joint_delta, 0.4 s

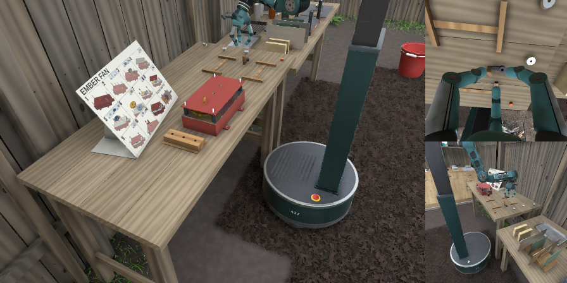R joints 22 15 85 41 -96 100, 467 -74 931, 0 2 -100, -43 -90 -2, 41, tips 0 -29 152, 25 15 153, -25 15 153. Torso joints 835. Base. Camera -153 1335 1543, 39 -66 -64, -88 -46 -6

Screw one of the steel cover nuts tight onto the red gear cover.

R597569377490509413501t500500500i500500500m499500500 B500500500
